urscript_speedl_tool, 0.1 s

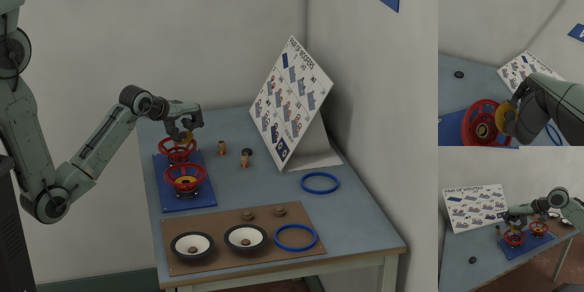R -129 901 1739, 23 95 21, 67 -31 67, 4, tips 22 39 128, 24 72 130, 8 53 81, -13 50 72. Base. Camera 999, -2 48 88, 100 5 0

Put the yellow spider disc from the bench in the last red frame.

speedl(in_tool([0.052, -0.041, 0.079, -0.05, 0.02, 0.01]), a=5)
rq_move(254)
set_thumb([0.000, 0.000, 0.000])
set_index([0.000, 0.000, 0.000])
set_middle([0.000, 0.000, 0.000])
set_ring([0.000, 0.000, 0.000])
set_base([0.000, 0.000, 0.00])
